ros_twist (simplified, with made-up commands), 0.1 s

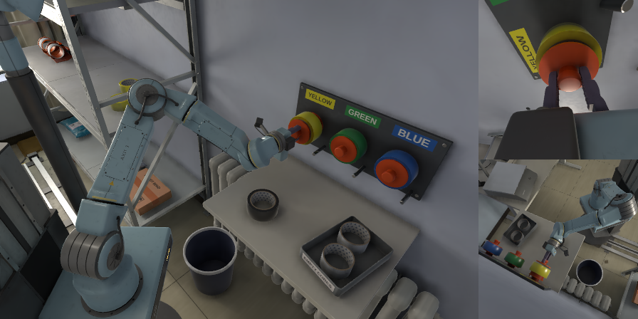R 595 385 215, 72 69 -1, -1 0 -100, 29. Base. Camera 419 -417 746, -1 77 -63, 100 2 1

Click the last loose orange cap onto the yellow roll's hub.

twist: {linear: {x: 0.027, y: 0.028, z: -0.001}, angular: {x: 0.00, y: 0.00, z: 0.00}}
gripper: {position: 0.000}
cmd_vel: {linear: {x: 0.000, y: 0.000}, angular: {z: 0.00}}
